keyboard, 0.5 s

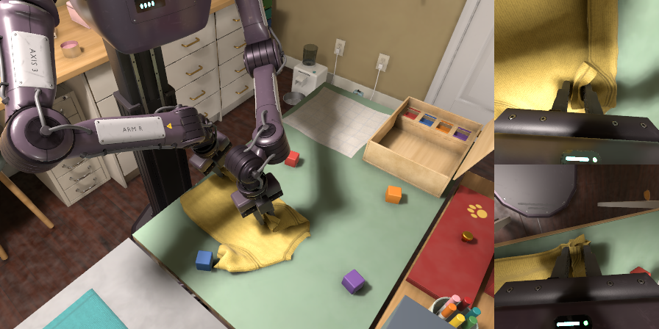R -77 737 698, 25 93 27, 63 -37 69, 21. L 41 738 531, 25 97 5, 87 -24 44, 22. Base. Camera 759, -1 72 70, 100 1 0

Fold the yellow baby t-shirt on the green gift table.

R> a7 r2 s8 k8 j7 z9 L> a11 r1 s5 k3 j7 z8
